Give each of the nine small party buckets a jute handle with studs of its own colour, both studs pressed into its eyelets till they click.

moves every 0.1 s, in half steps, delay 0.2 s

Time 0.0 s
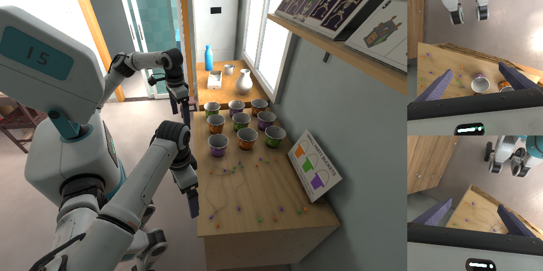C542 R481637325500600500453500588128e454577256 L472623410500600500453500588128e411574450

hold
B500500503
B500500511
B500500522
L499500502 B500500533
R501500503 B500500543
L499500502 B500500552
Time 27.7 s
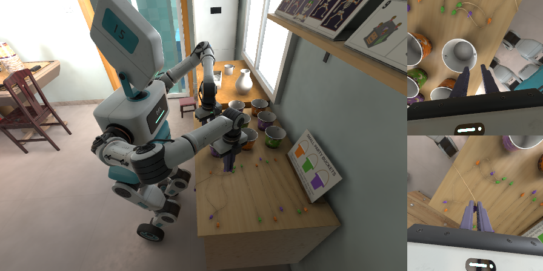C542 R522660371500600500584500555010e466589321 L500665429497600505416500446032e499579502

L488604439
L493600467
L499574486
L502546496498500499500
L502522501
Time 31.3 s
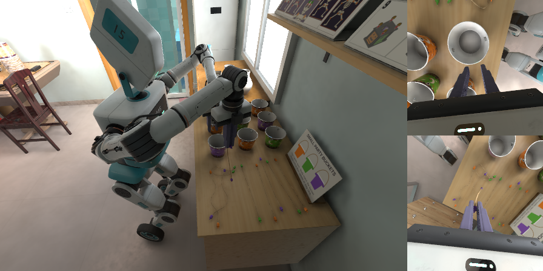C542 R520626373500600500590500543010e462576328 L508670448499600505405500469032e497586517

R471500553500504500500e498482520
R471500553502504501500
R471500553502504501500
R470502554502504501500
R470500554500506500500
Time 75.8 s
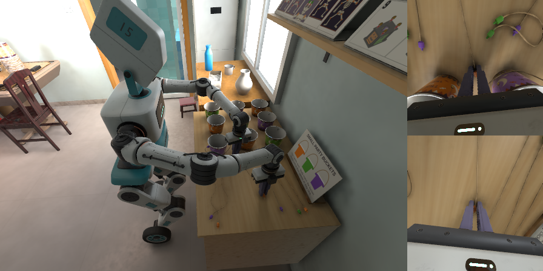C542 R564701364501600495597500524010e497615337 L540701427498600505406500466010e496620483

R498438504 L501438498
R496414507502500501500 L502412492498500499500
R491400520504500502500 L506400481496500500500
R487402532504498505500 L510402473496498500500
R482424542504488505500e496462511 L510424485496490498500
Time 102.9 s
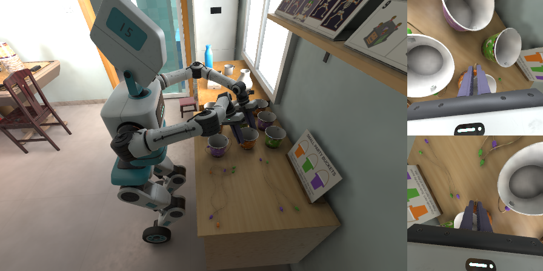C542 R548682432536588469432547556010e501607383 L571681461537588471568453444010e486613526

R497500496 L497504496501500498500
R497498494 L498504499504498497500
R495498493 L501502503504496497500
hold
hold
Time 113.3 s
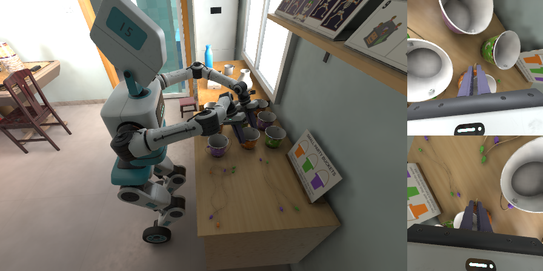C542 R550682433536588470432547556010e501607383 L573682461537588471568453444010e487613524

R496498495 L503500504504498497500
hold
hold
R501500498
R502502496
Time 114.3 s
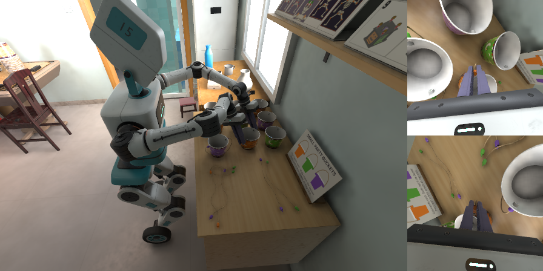C542 R549681431537588470432547556010e501606381 L573682461540588474568453444010e487612524

R503500504
R506502506
R505502507
R504500505
R503500504
R501502503
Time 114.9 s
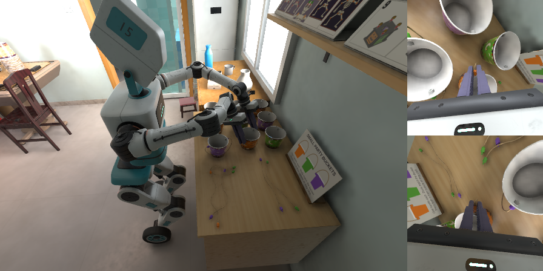C542 R550682432536588470432547556010e501606382 L573682461540588474568453444010e487612524

R502504501
R502504501
R500504500
R500506500 L499500497
R502504501
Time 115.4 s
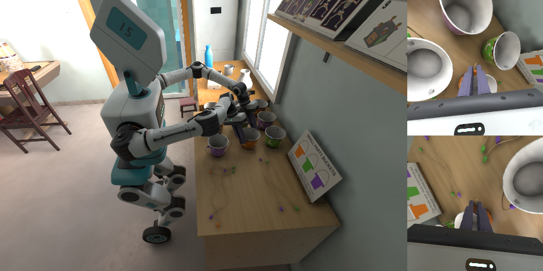C542 R550682432537588470432547556010e501607383 L573682461540588474568453444010e487612524

R503504504
R503502506 L503502499495502504500
R504502509 L504502497492506507500
R506502510 L499500493
R507500513 L492500489
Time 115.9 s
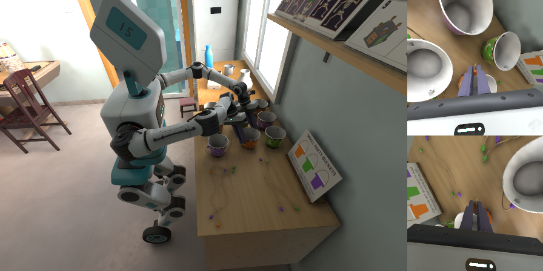C542 R551682433537588470432547556010e501607383 L573682462538588473569453444010e487612524

R508500514 L489498483
R509500516503498499500 L486498479
R509500516
hold
R503500511 L490502481
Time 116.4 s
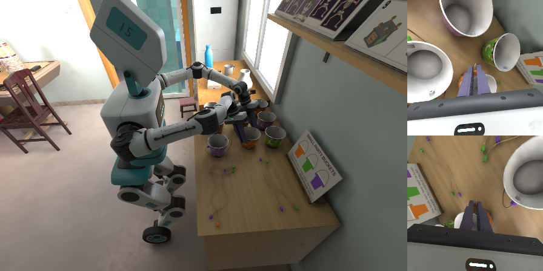C542 R551682433535588468432547556010e500608386 L574682462539588473569453444010e487612524

R499502506 L494504485
R500502504 L495504488
hold
hold
R498500499 L497504494
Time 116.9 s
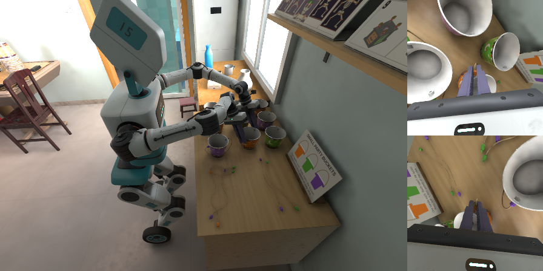C542 R551682433536588469432547556010e501607385 L574681462538588471568453444010e487613524

R494500494 L496504495
R491500488507504504500 L499504497
R489502483514510508500 L502502501
R491510479526520514500
R493522480538530523500
R494534481540536526500
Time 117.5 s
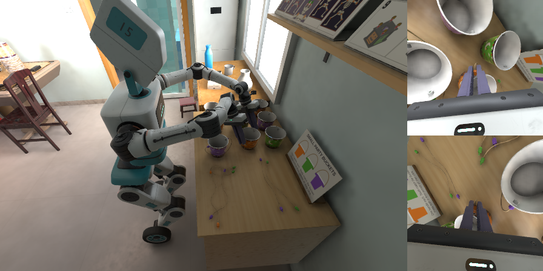C542 R549682431533591474433542561010e502607379 L573682461536588470568453444010e488614524

R494542481538534527500
R496548486527524522500
R498550492516516513500
R499544497506508506500
R501536498
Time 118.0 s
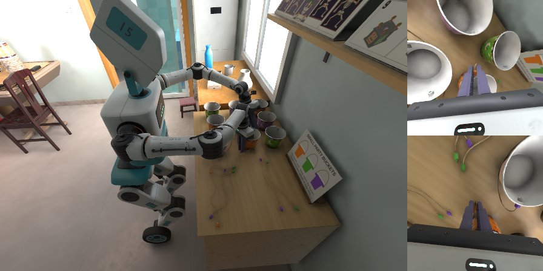C542 R548690426509600498448506585010e503616362 L574682461537588470568453444010e488614524

R500524500 L500500500
R500514500500500500510
hold
hold
hold
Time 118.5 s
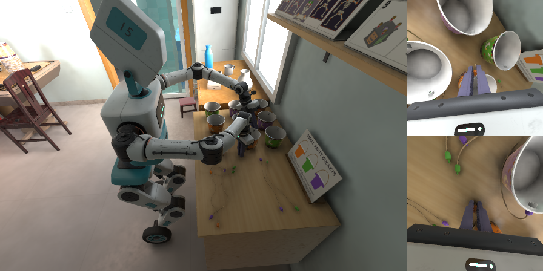C542 R547700425504600502452500588010e503621362 L574682461537588471568453444010e488614524

hold
hold
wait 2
R500494500500500500503
R500486500500500500512
R500474500
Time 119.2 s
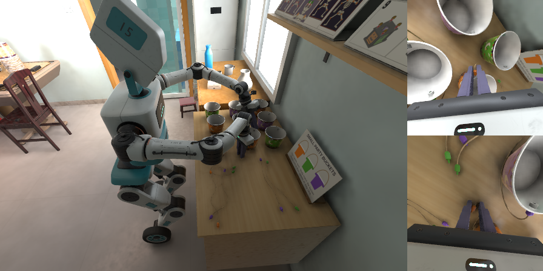C542 R547701425504600502452500588020e503621362 L574682461537588471568453444010e488614524

R500466500
R500472500
R500482500
hold
hold
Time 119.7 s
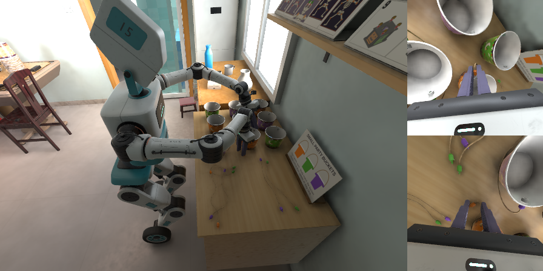C542 R547694425505600502452500588032e503618361 L574682461537588471568453444010e488614524

R500500500
hold
hold
hold
hold
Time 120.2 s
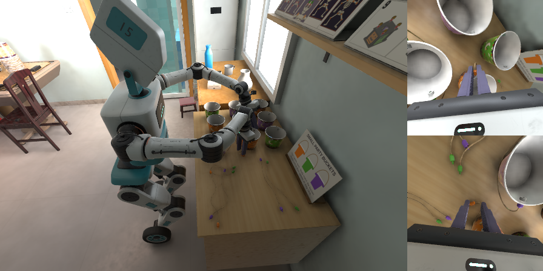C542 R547693425504600502452500588032e503617361 L574682461537588471568453444010e488614524

hold
hold
hold
hold
hold
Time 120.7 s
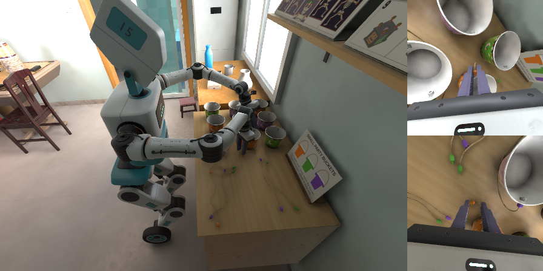C542 R547693425504600502452500588032e503617361 L574682461537588471568453444010e488614524

R500500500500502500500
R500500500500512500500
R502500501501526498496
R503500504503550499500
R504500502504574500492
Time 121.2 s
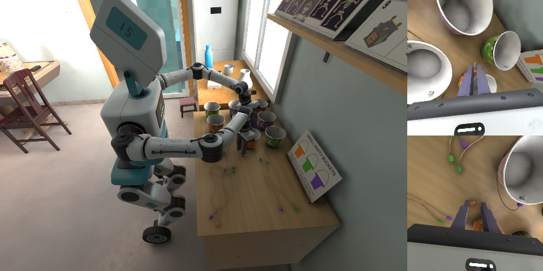C542 R547693425504600502456500590032e503617361 L574682461537588471568453444010e488614524

R504500502504594500500
R504500502505604498497
R504502505505598498500
R503504504505584498500
R502510501505560498500
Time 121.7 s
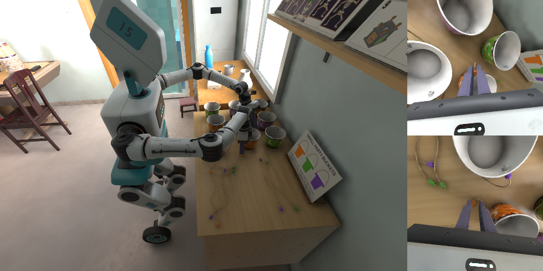C542 R548693426507600502528497596021e503617362 L574682461537588471568453444010e488614524

R502518501503536499500
R502526501502516501500
R501530503500504500500
R500526500
R500518500
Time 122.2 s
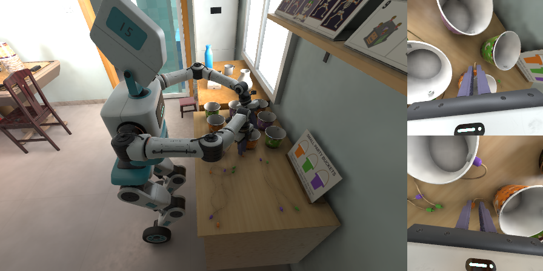C542 R549697426508600501571493570021e503619363 L574682461537588471568453444010e488614524

R500508500
R500504500500500500479
hold
hold
hold
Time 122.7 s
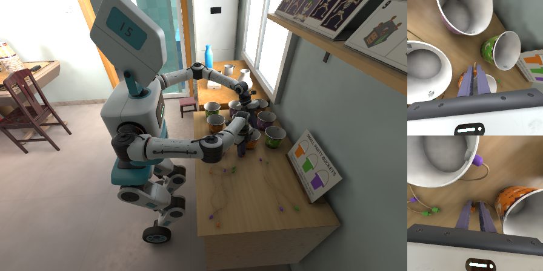C542 R549701426508600501571494570021e503621364 L574682461537588471568453444010e488614524

hold
hold
R500498500
R498492499
R500484500500496500500
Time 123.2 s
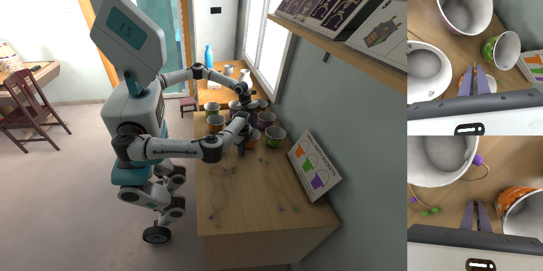C542 R549701427508600501571493570010e503621364 L574682461537588471568453444010e488614524

R500468500500482500500
R499452502498466499500
R496442503494442499500
R495438504491422500500
R495448504486410497500
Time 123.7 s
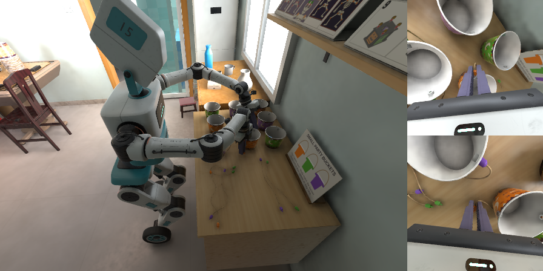C542 R549694426509600501560494580010e503618362 L574682461537588471568453444010e488614524

R495462504481402494500
R495478504472398494500
R498492504464402492500
R498498504460412490500
R497500505459426491500
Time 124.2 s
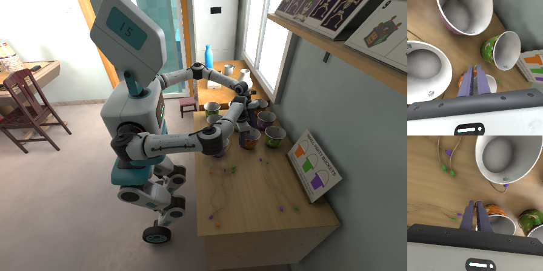C542 R547682428514599494477509597010e503610365 L574682461537588471568453444010e488614524

R504500509467450493500
R508500511478472495500
R509500509489486496500
R505500507
R503500504499500497500
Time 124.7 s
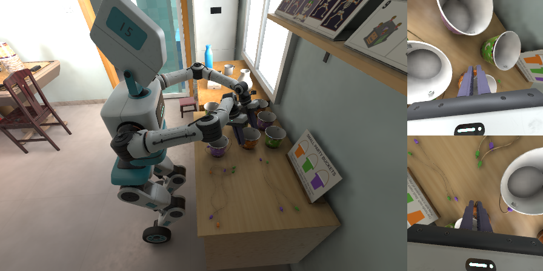C542 R548681430530592475430539560010e502607377 L574682461537588471568453444010e488613524

hold
R500500500500500500500
hold
R502500501
R505500503 L500500500501498498500
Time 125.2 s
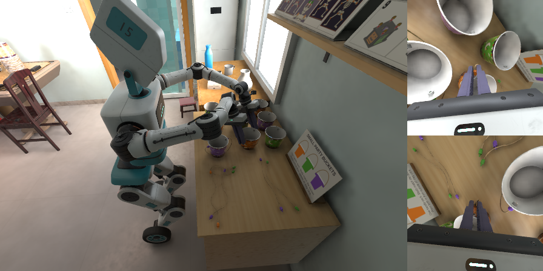C542 R549681431532591474429541558010e502607378 L574682461537588471568453444010e488614524

R506500506 L500500500504498497500
R505500507
R503502506
R503502504
R502502501
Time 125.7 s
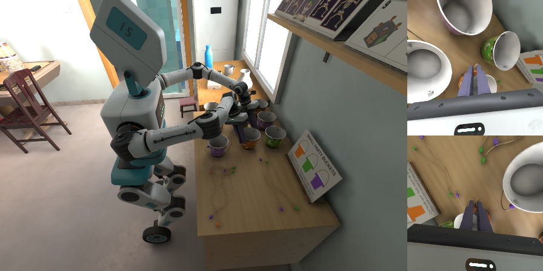C542 R550681432531591474429541558010e502607380 L574682461538588472568453444010e488613524

R502502501
R502504501
R502506501
hold
R501502503
R503500504 L499502497
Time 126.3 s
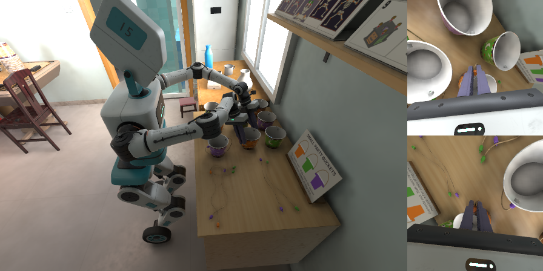C542 R550682432532591474429541558010e502608381 L574682461538588472568453444010e488613524

R503500504 L497502496497500501500
R505498507 L497500496496502503500
R508498511 L496500495
R509498512 L496500491
R508496514 L492498486
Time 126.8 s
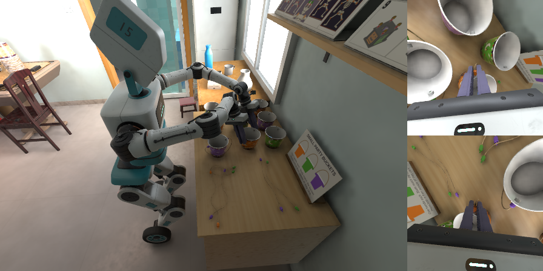C542 R551682432531591474429541558010e501608382 L574682462538588472568453444010e487613524

R510496515 L489498483
L490498485
L491500484495504504500
R502498505 L493502487
R497498501 L498504492
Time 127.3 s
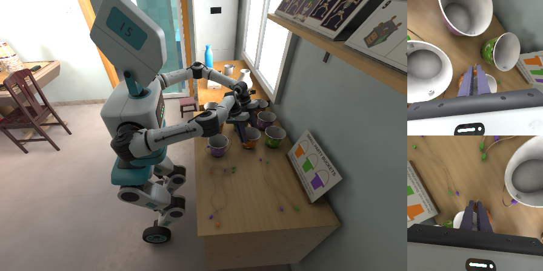C542 R552682434530591472429541558010e501609384 L574682462538588473569453444010e487613524

R498498499 L498502495
L499500497
hold
hold
R502498501500500500514 L500500500500500500514
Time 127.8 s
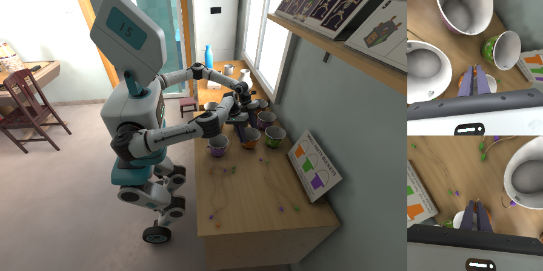C542 R551682433531591474429541558010e501608382 L573682461536588470568453444010e488614524

hold
hold
hold
hold
L500500500
R498496499 L502494501
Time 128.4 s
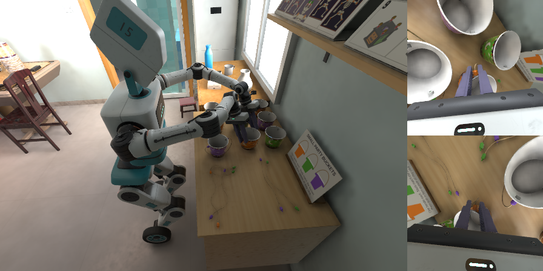C542 R551682433531591474429541558024e501608383 L573682461536588470568453444024e488614524

R496484495 L503482504
R497466496 L503464504
R500450500 L500448500
R501448503 L499448497
R501462503 L497460496
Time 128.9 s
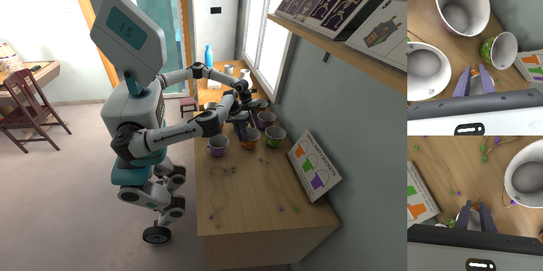C542 R551678433532591474429541558024e501606382 L574678461536588470568453444024e487612524

R504478502 L498478499
R502492501
hold
hold
R500500500
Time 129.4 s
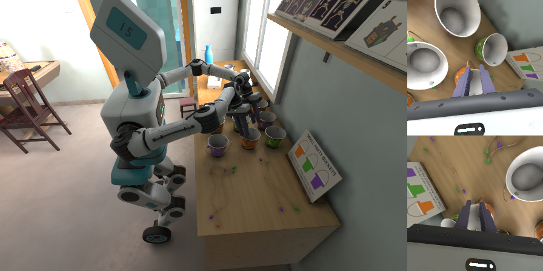C542 R552669433531591474429541558024e500602382 L573669461536588470568453444024e487608523

L500500500 B500500507
B500500521
R499500502 B500500535
R498500504 L500500504 B500500548
B500500558
R499500502 L499500502 B500500565
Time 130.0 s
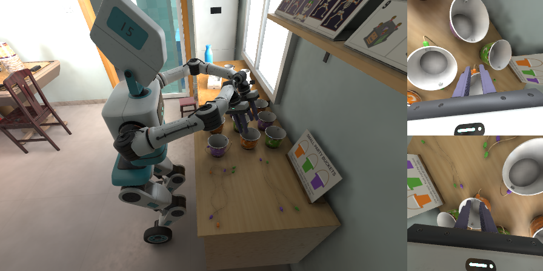C542 R551669442533591476426541553024e503602388 L571669471538588473572453448024e481608528

L499500502 B500500569
B500500570
B500500569
B500500564
B500500556
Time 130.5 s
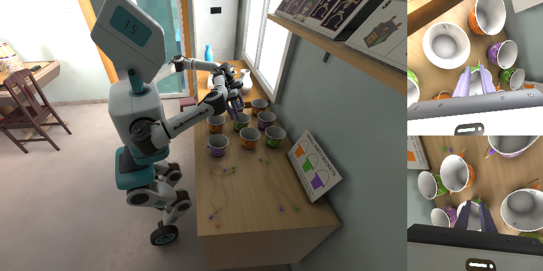C542 R542669477538591485415541533024e509602413 L555669510544588483582453468024e453608543

B500500545
L501500498 B500500533
B500500519
R503500499 L502500496
R504500497
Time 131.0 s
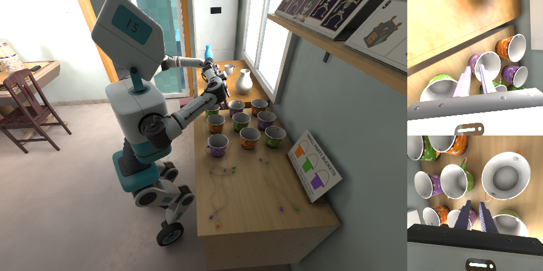C542 R530669502540591492410541516024e510602433 L536669537546588492587453485024e430608549

hold
hold
hold
R501486485502502501500 L488500493504506502500
R500472466504506502500 L469500486509516505500
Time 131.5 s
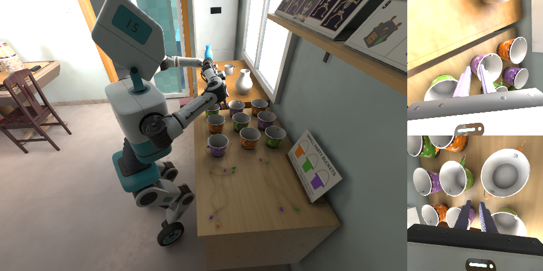C542 R530669503540591493410541515024e511602433 L535669538546588492587453486024e429608549

R502470437506510506500 L442500473515528510500
R501476410509514509503 L416500461521542516503
R503486386509520512500 L394498452523554520500
R503496369511522513500 L378498445524562522505
R501500364510524515500 L371500444522566526500
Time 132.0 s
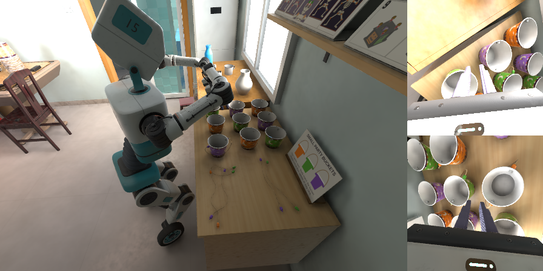C542 R530663490536593495410537523024e519597419 L522669532538592494585462463024e423605552

R501502360508524515505 L372502442520568527500e472476505
R503502360508524515500 L372500442514570528500e477480504
R502504362508526515500 L373500445512568529503e483484502
R500516361508526515500 L386500450509562525500
R503536360506524515500 L403502456504552523500
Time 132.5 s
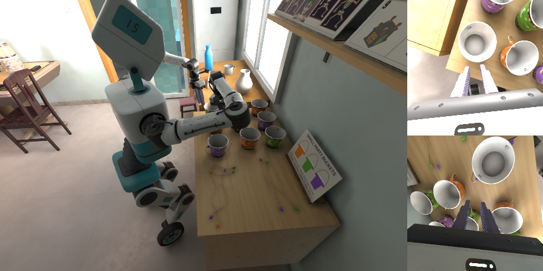C542 R531663457525597498413523543029e528599380 L492669518516599497555488417029e413599555

R502568362505524516500 L431506467501538519500
R503594365505524516503 L459508480500522512500
R502602378504522514500 L481506489499510506500
R501594398503520511500
R501568428501514507500
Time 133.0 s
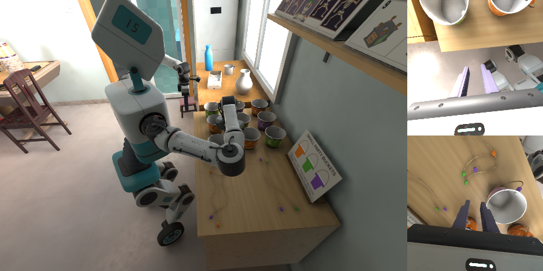C542 R532677415510599503425506566029e516613338 L466670507496600500510501400032e411598555

R501542457500508504500
R502520480
hold
hold
hold
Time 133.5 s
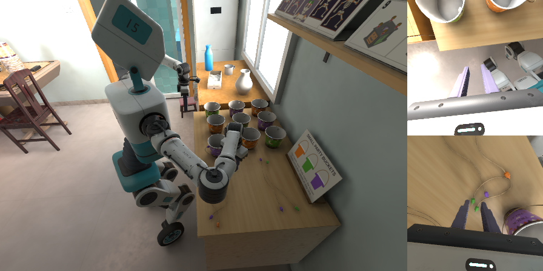C542 R532693398504600504433500574032e504619324 L465670506495600500508500400032e411598555

R499504497500500500497
R497512494500500500491
R497524489
R498530487500500500490
R499528490
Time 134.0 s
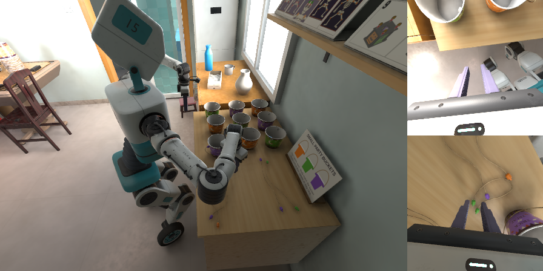C542 R531695396504600504432500574032e503619324 L465670506495600500508500400032e411598555

R499522497
R501512498
R500504500500500500478
hold
hold
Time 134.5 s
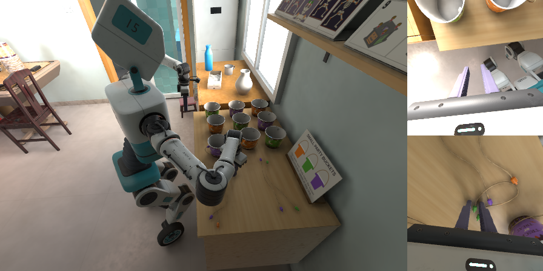C542 R531701395504600504432500574012e502620323 L465670506495600500508500400032e411598555

hold
R500498500
R500486500
R501470503500502500500
R504444509500506500500
R508420514500510500500
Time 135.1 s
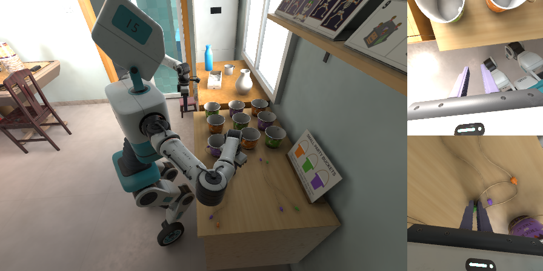C542 R531700395504600504432500574010e502620323 L465670506495600500508500400032e411598555

R512398520500516500500
R515384526501518503500
R516378529501520503500e535466535 Le500500500
R516376529499522502500
R517376527500520500500
